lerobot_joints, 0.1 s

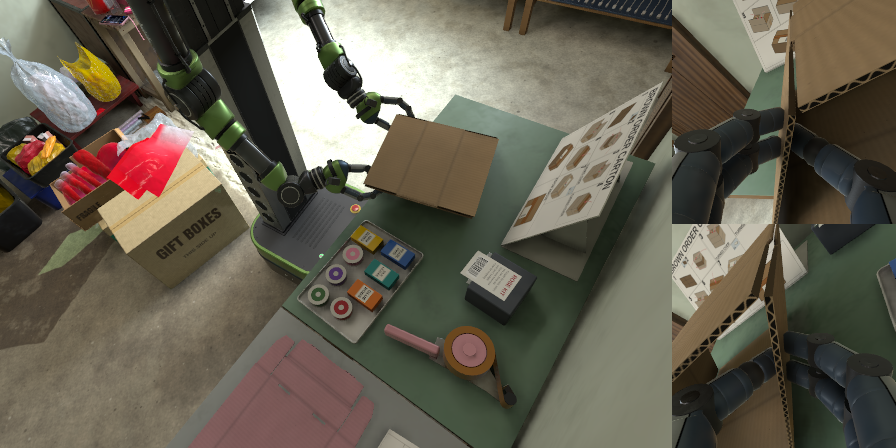R joints 0 -12 58 127 -71 -13, 457 -94 114, 90 32 -28, 9 -78 -62, 0, tips 0 -8 144, 12 6 146, -12 6 146. L joints -35 -27 91 -45 -19 122, 415 153 132, 90 33 -28, 9 -78 -62, 0, tips 0 8 144, 12 -6 146, -12 -6 146. Torso joints 790. Base. Camera 860 -634 1007, -41 37 -84, 82 55 -16
{"right_j1.pos": 0.3, "right_j2.pos": -11.6, "right_j3.pos": 57.6, "right_j4.pos": 127.4, "right_j5.pos": -71.1, "right_j6.pos": -12.7, "right_grip.pos": 0, "right_thumb_x.pos": 0.0, "right_thumb_y.pos": -8.0, "right_thumb_z.pos": 143.8, "right_index_x.pos": 11.5, "right_index_y.pos": 6.1, "right_index_z.pos": 146.0, "right_middle_x.pos": -11.5, "right_middle_y.pos": 5.8, "right_middle_z.pos": 146.0, "left_j1.pos": -34.8, "left_j2.pos": -27.2, "left_j3.pos": 91.3, "left_j4.pos": -45.4, "left_j5.pos": -18.6, "left_j6.pos": 122.0, "left_grip.pos": 0, "left_thumb_x.pos": 0.0, "left_thumb_y.pos": 7.7, "left_thumb_z.pos": 143.9, "left_index_x.pos": 11.5, "left_index_y.pos": -6.2, "left_index_z.pos": 145.8, "left_middle_x.pos": -11.5, "left_middle_y.pos": -6.2, "left_middle_z.pos": 146.0, "t1.pos": 790.3, "forward.pos": 0.0, "left.pos": 0.0, "turn_left.pos": 0.0}

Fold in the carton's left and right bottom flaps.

{"right_j1.pos": -0.9, "right_j2.pos": -19.4, "right_j3.pos": 77.9, "right_j4.pos": 118.2, "right_j5.pos": -58.1, "right_j6.pos": 1.7, "right_grip.pos": 0, "right_thumb_x.pos": 0.0, "right_thumb_y.pos": 20.3, "right_thumb_z.pos": 125.2, "right_index_x.pos": 11.5, "right_index_y.pos": -19.7, "right_index_z.pos": 131.7, "right_middle_x.pos": -11.5, "right_middle_y.pos": -20.0, "right_middle_z.pos": 131.5, "left_j1.pos": -28.2, "left_j2.pos": -30.3, "left_j3.pos": 103.0, "left_j4.pos": -9.2, "left_j5.pos": -23.8, "left_j6.pos": 87.6, "left_grip.pos": 0, "left_thumb_x.pos": 0.0, "left_thumb_y.pos": -20.0, "left_thumb_z.pos": 125.2, "left_index_x.pos": 11.5, "left_index_y.pos": 19.2, "left_index_z.pos": 131.5, "left_middle_x.pos": -11.5, "left_middle_y.pos": 19.0, "left_middle_z.pos": 132.1, "t1.pos": 790.4, "forward.pos": 0.0, "left.pos": 0.1, "turn_left.pos": 0.0}
